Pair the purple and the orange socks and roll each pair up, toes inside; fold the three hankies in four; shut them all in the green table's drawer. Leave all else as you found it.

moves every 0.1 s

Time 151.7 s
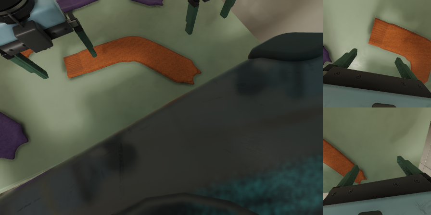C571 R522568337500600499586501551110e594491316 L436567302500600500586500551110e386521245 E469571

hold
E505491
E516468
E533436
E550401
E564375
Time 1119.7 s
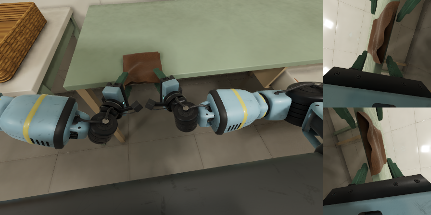C558 R487596346457517589498402517056e586570298 L459594341514517598502598483056e386545278 E492558

R500500504
hold
L500500501
hold
hold
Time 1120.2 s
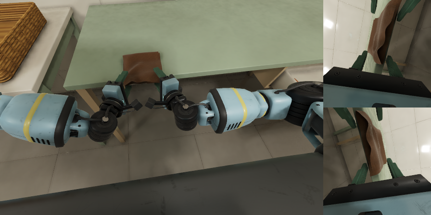C558 R487596346457517589498402518056e586570298 L459594342514517598502598483056e386545278 E492558

L500500500
R500500501500500500497 L500500500500500500497
R500499501 L500498500
R500497501501500500496 L500496500500501499500
R500495501 L500496499500501499497
R500494501501500499494 L500497499500500500492
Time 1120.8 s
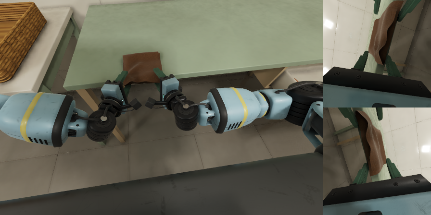C558 R487595346457517589498402518051e586569298 L458593342515517597503598483050e385544277 E492558

R500495500 L501497499500500500500
R500496499501500500495 L501497499500500500495
R501496497 L500498498
R501497496501500500488 L500499497500500500488
R501497495 L500499497
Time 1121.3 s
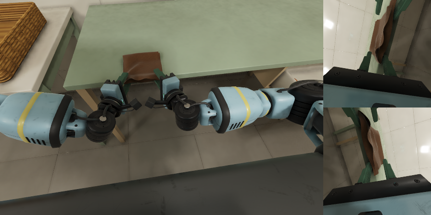C558 R487593345457517589497402517033e586569298 L459591341515517597503598483033e385544277 E492558

R501498495e500497501 L501499497
R501498496
hold
R500500500
hold
R500500500500500500496 L500500500500500500495
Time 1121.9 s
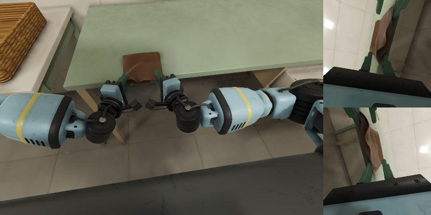C558 R488592344457516589497401517028e586568298 L459591340515517597503598483028e385544277 E492558

R500500501
R499501502500500501496 L500501500500500500493
R499501503
R499501503499500500493 L500502500500500500494
R500501502 L500502500
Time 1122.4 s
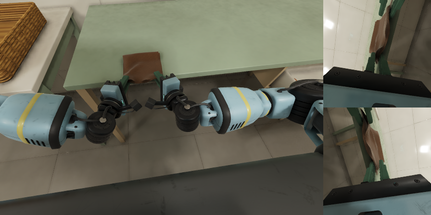C558 R487593345457516589498402517013e586568298 L459592340515517597503598483012e385544277 E492558

R500502501500500500495 L500503500500500500496
R500503500 L500503499
R500504499500500500494 L500503499500500500495
R500503499 L500502499
R500502500 L500502499
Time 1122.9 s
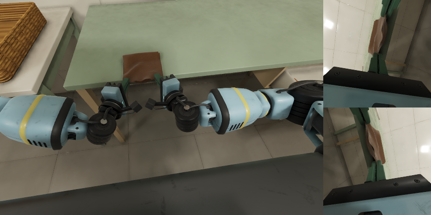C558 R487594345457517589498402517002e586569298 L459593340515517597503598483002e385545277 E492558

hold
R500501500
hold
hold
hold
R500495500498501500500 L500495501498500500500e500491501
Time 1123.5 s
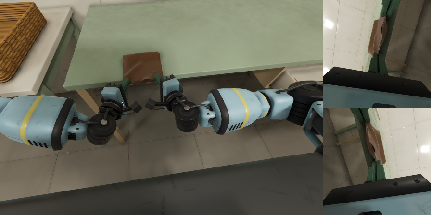C558 R487595345457517589498402517002e586569298 L459593340515516597503599483002e385545277 E492558

R500490501496500499500 L500490501496500500500
R499487501495500499500 L500487501495500499500
R500487502495500499500 L499487502495500499500
R499487502495500499500 L499486503495500500500
R500487504495500499500 L500486504495500500500
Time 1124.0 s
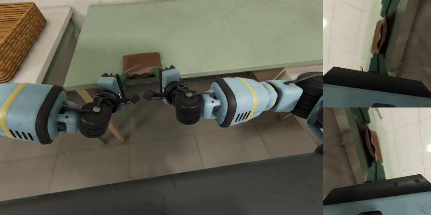C558 R487588346458524587496403525002e586564300 L459587341515524596503597475002e383538276 E492558

R499485505494500499500e500482506 L500485505494500499500
R499484506493500499500e500479507 L499485507492500499500
R499484508492500499500 L498484509492500499500e499477497
R499484510491500499500 L498483511492500499500e500476497
R498483512491500498500e499488504 L498483512492500499500e500476496
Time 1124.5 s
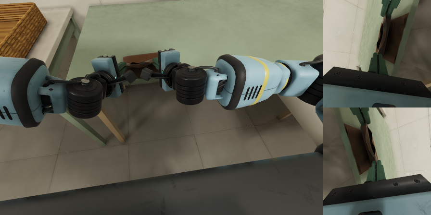C558 R487579350458538583495408539002e586554303 L458578346516538591506592461002e382527275 E492558

R498484513492500498500e497482505 L498484513491500499500e501477496
R498485513492500499500e497477505 L498484513491500499500e502478496
R498485513492500499500 L498485513492500498500e503481497
R498487513492500499500 L498487513493500499500e505482498
R497487513493499499500 L498487514493500499500
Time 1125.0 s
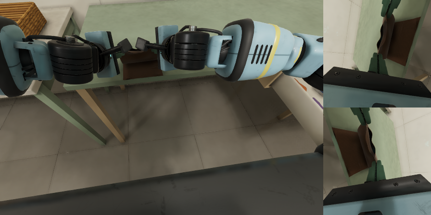C558 R486571357459550576493415552002e584544305 L457570353517550585507585448002e383516273 E492558

R498487514493500499500 L498488514493500499500
R498488514493500499500 L498488515493500499500
R498489515494500499500 L498489515494500499500
R498489515494500499500 L498489515494500499500
R497490515493500499500 L498490515493500499500e507493502
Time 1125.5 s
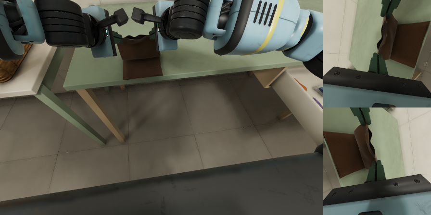C558 R484565365460559570492421561002e580538306 L456564360518559579509579439002e387508273 E492558

R498492515493500499500 L497491516493500499500e506499504
R498495515494500499500 L498495516494500499500
R498497515494500499500 L498497515494500499500
R498498516494500499500 L498498515494500499500
R497498516494500499500 L498498516494500499500
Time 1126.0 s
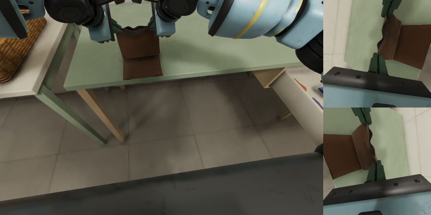C558 R483563373461567563490429570002e574534308 L455561368519568571510571430002e391508276 E492558

R497500516494500499500 L497500517494500499500
R497500516494500499500 L497500517495500499500
R498500516494500499500 L498500516495500499500
R498500516494500499500 L498500516494500500500
R498501515495500499500 L498501515494500500500
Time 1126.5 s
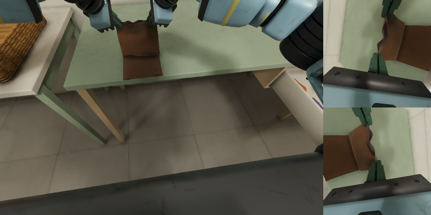C558 R482563383462575554489438578002e566533309 L454561378520575562511562422002e397512281 E492558

R497501513495500499500 L497501514495500499500
R498501513495500499500 L497502513496499499500
R498502512496500499500 L498503512497500500500
R498505511497500499500 L499505512497500500500
R498508510497500500500 L499508511497500499500
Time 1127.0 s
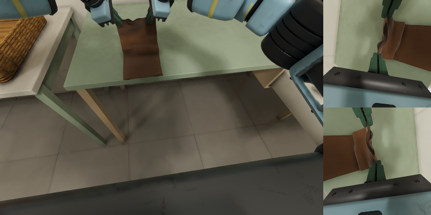C558 R481564389464580548488445582002e556532310 L452563385521580557512556418002e404517285 E492558

R499510510497500500500 L498510510497500499500
R499510509497500500500 L499510508497500500500
R499506505 L499506505
R500502501
hold
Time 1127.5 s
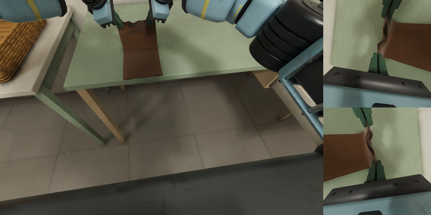C558 R480568392463581546488447584002e550533310 L452567388522581554512553416002e409521287 E492558

hold
L500500500
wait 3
R500501496503500500500 L500500495502499500500e493493497
R501502491505500500500e522500501 L501502490505499501500e483489493
R503503488506500500500 L502503486506500501500e481488490
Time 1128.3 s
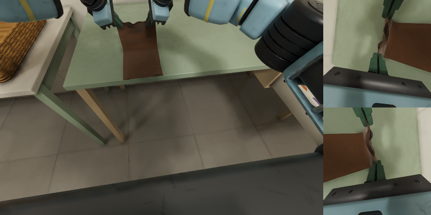C558 R480568391464580548488445583002e555533310 L452566386521580556513555417002e405518286 E492558

R502503487506500501500 L502503486506501500500
R502506487506500501500 L502504487505500500500
R502506488506499501500 L502505488505500501500
R502505488506499501500 L502505487506500501500
R502506487506500501500 L502506486506500501500
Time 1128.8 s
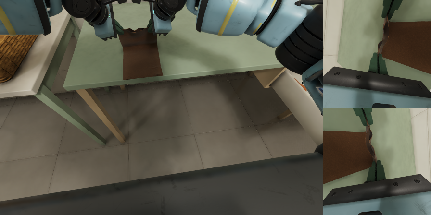C558 R482570384462573557488436576002e566536309 L453568379520573565512564424002e398514281 E492558

R502507487506500501500 L501507486506500501500
R502508487505500501500 L502507486505500501500
R502508487506500501500 L502509487505500501500
R502508488506500501500 L502509487506500501500
R502509488506500501500 L502510487506500501500
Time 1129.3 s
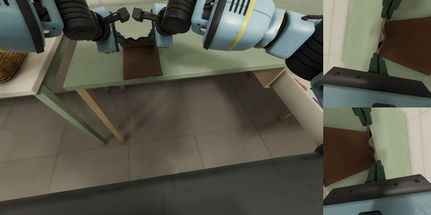C558 R483574376461565565490427567002e574539308 L454573371518566573510573432002e393513279 E492558

R502509488506500501500 L502509488505500501500
R501509489505500501500 L502508489505500500500e494505498
R502509490503500501500 L501508489504500500500e493507498
R502509490503500500500 L502510489503500500500e494509499
R502510490503500500500 L502511490503500501500e495511500
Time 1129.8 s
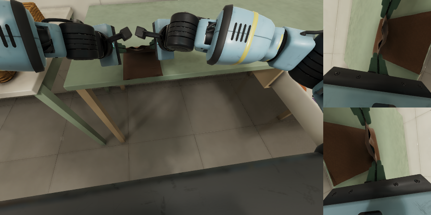C558 R483579371460560569491422562002e578544307 L455577366518560578510578438002e389518278 E492558

R502511490503501500500 L501510491503500501500
R501509491503500501500 L501509491503500500500
R501510492503500501500 L501510492503500500500
R501509493503500500500 L501510493503500501500
R501509493502500500500 L501509493
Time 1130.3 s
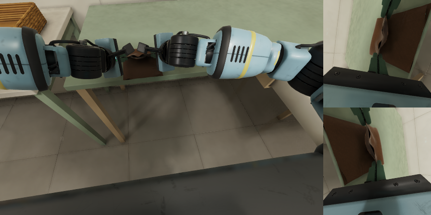C558 R484584366460556573491419558002e580549306 L456583361517556581509581442002e386524277 E492558

R501509494e502503499 L501509493
R501509494 L501509494
R501509495 L501509494
R501509495 L501509495
R501508496 L501508496
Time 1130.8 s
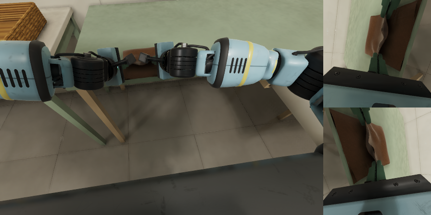C558 R485589362460555573491418557002e581552305 L456588357517555582509582443002e385528277 E492558

R500505498
hold
L500500500
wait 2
R500501500 L500502500
R500502500 L500503500
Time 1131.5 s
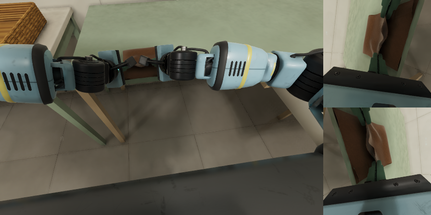C558 R485591362460555573491418557002e581553305 L457589357517555582509582443002e385529277 E492558

R500503500 L500503500
R500503500 L500503500
R500503499 L500503500
R500503499500500501500 L500503501
R500503500 L500503501
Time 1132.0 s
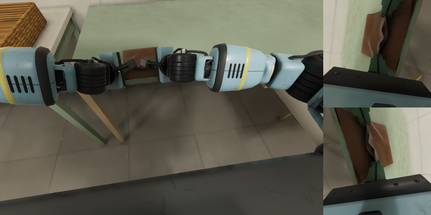C558 R485592361459555573491418557002e582554304 L456591357517555582509582443002e385530278 E492558

R501503500 L500503500
R500501500
R500501500
hold
hold
R500501498 L500502497
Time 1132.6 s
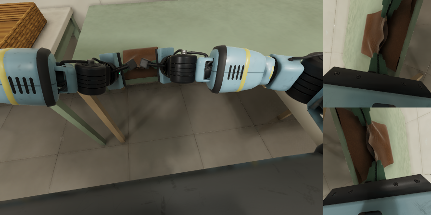C558 R485593361459555573492418557002e582554304 L456591357517555582508582444002e385530278 E492558

R501501496 L501502495e500498500
R501501494 L501503494e500498500
R501501494 L501503494
R501501494 L500503493
R501501494 L500503493
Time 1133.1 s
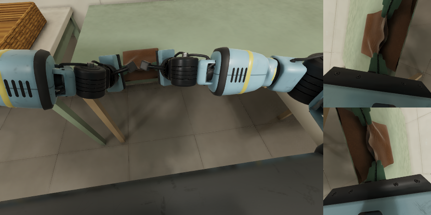C558 R485593358459555573492418557002e583555304 L457591354517554582509582444002e385530277 E492558

R501502495 L501503493
R501502495 L501503493499500499500
R501502494 L500503493
R501502494 L500503493
R501502494 L500504494
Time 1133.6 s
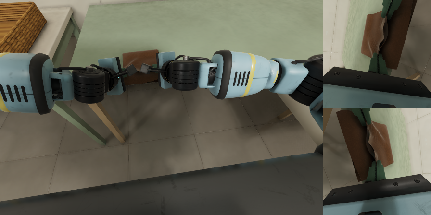C558 R486593355459554573492418556002e584555304 L457591351518554582509582444002e384530277 E492558

R501502495 L501504494
R500502497
R500502499
hold
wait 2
R501501500501500499500 L499503498500501501500
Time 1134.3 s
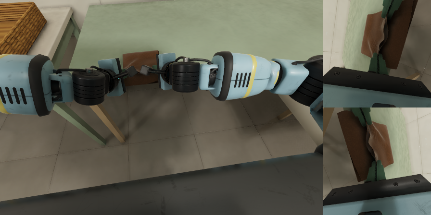C558 R486593354459554573492418556002e584555303 L458591350518554582509582444002e383530276 E492558

R501499499502500499500 L499501497501501501500
R501498499503500500500 L499501496502500501500
R501498498504500501500 L500500496502500501500
R501498497505501501500e501502499 L500500495504500501500
R501499496507501501500 L500500494507500501500
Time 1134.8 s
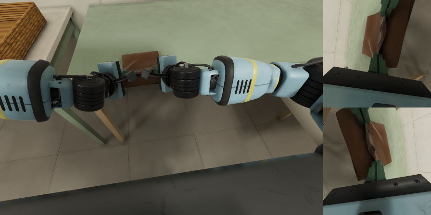C558 R486592353460549577492414551002e584556303 L458591347517550585507586449002e382532276 E492558

R500499494508500501500 L500500493508500501500
R501500492508500501500 L501500493508500501500
R502500492508500501500 L501500492508500501500e500508500
R501500492508500502500 L501501493508500501500
R501500493507500502500 L501501494507500501500
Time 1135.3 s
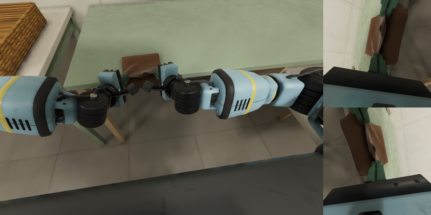C558 R487592348458536583494408538002e586561301 L458591344516537592505592462002e382537275 E492558

R501501494506500501500 L501501494506500501500
R501501496505500501500 L501501495505500501500
R501501496505500501500 L501502495505500501500
R501501496506500501500 L501501496505500501500
R500502497506500501500 L500501497505500501500
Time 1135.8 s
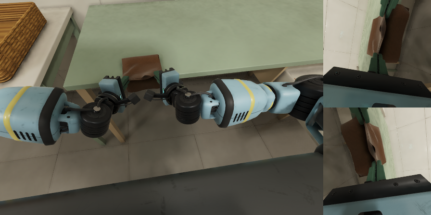C558 R487593346458527586496404528002e586565299 L459591341516528595504596471002e382542275 E492558

R500501498
L500501499501500500500
hold
hold
hold
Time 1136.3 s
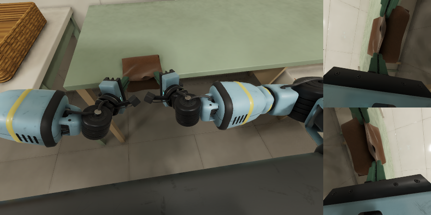C558 R487593346458525587496404526002e586567299 L459592340516526595503596473002e382543275 E492558

hold
hold
hold
hold
hold
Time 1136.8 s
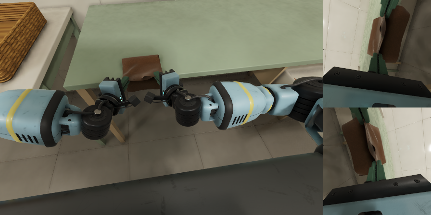C558 R487593346458525587496404526002e586567299 L459592340516526595503596473002e382543275 E492558

hold
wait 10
R500495502499500499500 L500495502499499500500
R500490504497500499500 L500490504498499499500
R499487505496500499500 L500487506497500499500e498484500
R499488505496500499500 L499487507497500499500
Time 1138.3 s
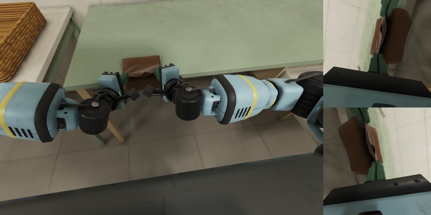C558 R487589347458530586495405530002e586564300 L458587342516529594505595470002e382540275 E492558

R499488506496500500500e499485505 L499486507497500500500
R499487508496500500500 L499487508497500500500
R498487510495500499500 L498487510495500499500
R498487511493500498500 L498487512493500499500
R498487513492500498500 L498486514492500499500
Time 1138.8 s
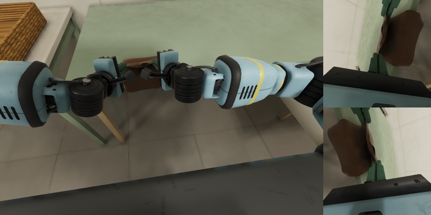C558 R486582353459539582493409540002e586556303 L458581348516538591506592461002e381532275 E492558

R498487515492500499500 L499487514491500499500
R497487516492500499500 L498487516491500499500
R497487517492500499500 L497486517492500499500
R497487517492499499500 L497487518492500498500
R498488517492500498500 L498488518492500498500e508480501
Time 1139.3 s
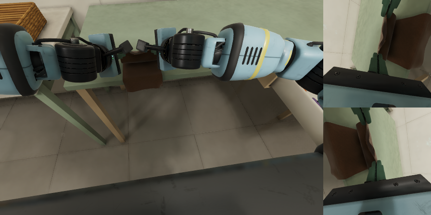C558 R485576361459550576492415552002e583547305 L456574356517550585508585448002e383522275 E492558

R497488518492500498500e491480505 L498488518493500499500
R497489518492500499500 L497488518493500500500
R497489518493500499500 L496489518493500499500
R497489519493500499500 L497489519493500499500
R497490519493500499500 L497490519493500499500
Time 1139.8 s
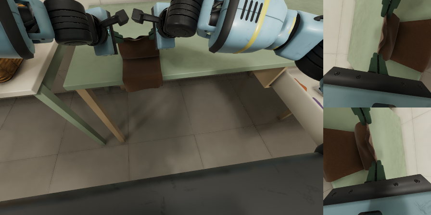C558 R483569372461562568490424564002e577538307 L455567367518561577509577437002e389513276 E492558

R497491518493500499500 L497491519493500499500
R497492517493500499500 L497493518493500499500
R497493518493500499500 L498494518493500499500
R498495517494500499500 L498494517494500499500e513499507
R498495516496500499500 L498495516496500499500e512499506
